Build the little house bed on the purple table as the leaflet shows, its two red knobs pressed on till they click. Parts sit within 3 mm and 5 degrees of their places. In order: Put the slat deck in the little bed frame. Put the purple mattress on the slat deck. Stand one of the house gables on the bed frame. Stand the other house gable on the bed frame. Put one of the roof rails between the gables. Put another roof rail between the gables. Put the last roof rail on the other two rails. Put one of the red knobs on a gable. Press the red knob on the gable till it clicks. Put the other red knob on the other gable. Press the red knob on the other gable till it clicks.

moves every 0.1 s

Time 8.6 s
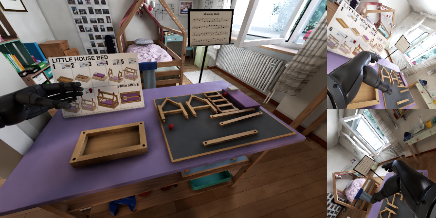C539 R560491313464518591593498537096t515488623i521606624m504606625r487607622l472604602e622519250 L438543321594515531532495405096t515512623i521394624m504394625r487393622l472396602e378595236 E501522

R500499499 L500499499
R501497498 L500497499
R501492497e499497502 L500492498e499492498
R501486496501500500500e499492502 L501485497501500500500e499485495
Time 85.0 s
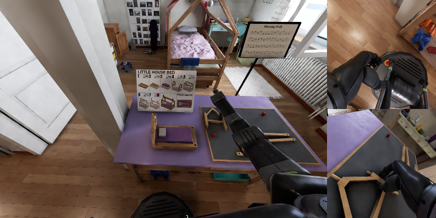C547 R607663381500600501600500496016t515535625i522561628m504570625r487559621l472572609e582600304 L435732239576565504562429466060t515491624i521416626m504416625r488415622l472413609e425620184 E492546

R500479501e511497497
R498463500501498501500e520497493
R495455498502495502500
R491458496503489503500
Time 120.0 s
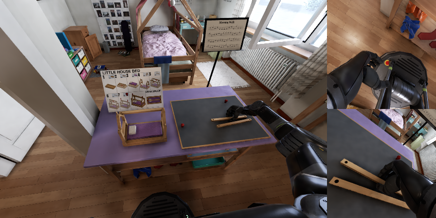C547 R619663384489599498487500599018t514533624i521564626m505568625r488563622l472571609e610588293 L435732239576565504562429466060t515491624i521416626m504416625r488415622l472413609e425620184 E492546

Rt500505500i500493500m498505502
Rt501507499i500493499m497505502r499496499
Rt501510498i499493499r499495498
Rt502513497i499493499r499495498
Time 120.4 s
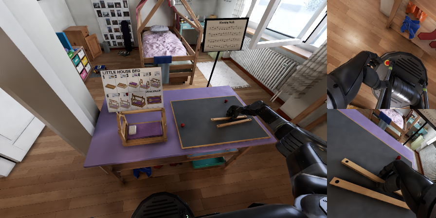C547 R619663384488599498487500599016t514534625i521561626m503569626r487560622l472571609e610588293 L435732239576565504562429466060t515491624i521416626m504416625r488415622l472413609e425620184 E492546

Rt502516495i499493499m500504501r500495497
Rt503518494i499491499m502504502r501495497
Ri499490498m504503501r502495497
hold
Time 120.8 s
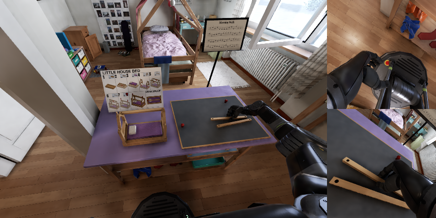C547 R619663384489599498487500599015t515536625i521562628m505569626r487560621l472571609e610588293 L435732239576565504562429466060t515491624i521416626m504416625r488415622l472413609e425620184 E492546

hold
hold
R498492500
R496481500e515487492
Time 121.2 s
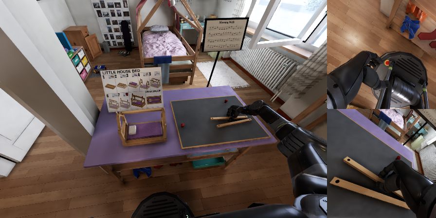C547 R619661384489599498487501599016t515536625i521562628m506572626r488560620l472571609e611587292 L435732239576565504562429466060t515491624i521416626m504416625r488415622l472413609e425620184 E492546

R490466499t499502499m498498499r500500501e524477486
R480458495t498503499r499501502
R467459490t498504498r499500502
R457463487t500509497r500499502
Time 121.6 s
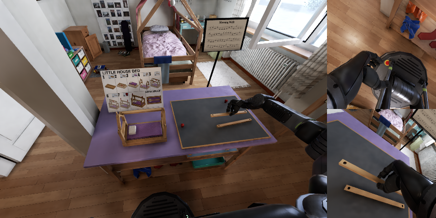C547 R610646381489599498487500599017t513532625i521558627m504569625r487561623l472571609e621578285 L435732239576565504562429466060t515491624i521416626m504416625r488415622l472413609e425620184 E492546

R452467486t502514496r500498501
R450467486t503518495r501497499
R450468486
R450468486
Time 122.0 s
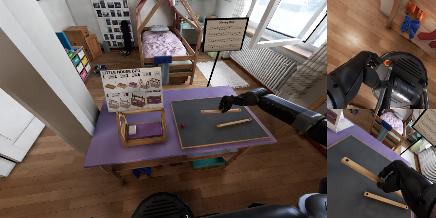C547 R590633375489599498487500599015t514535625i521561628m504569625r487561623l472571609e626571280 L435732239576565504562429466060t515491624i521416626m504416625r488415622l472413609e425620184 E492546

R451468486
R451468486t499503499r500498497
R451468486t499504499r500499498
R451468487t500506499r500499497e495495511
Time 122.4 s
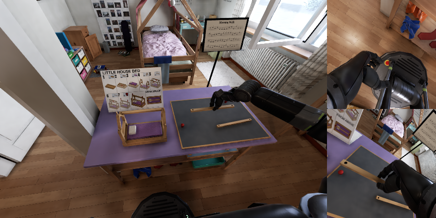C547 R571621369489599498488500599017t513533625i521559627m504569625r487561621l472571609e626569282 L435732239576565504562429466060t515491624i521416626m504416625r488415622l472413609e425620184 E492546

R451468487t501511498r500498498
R449469486t502515496r501496498
R448472485t503518495r501495500
R447475485
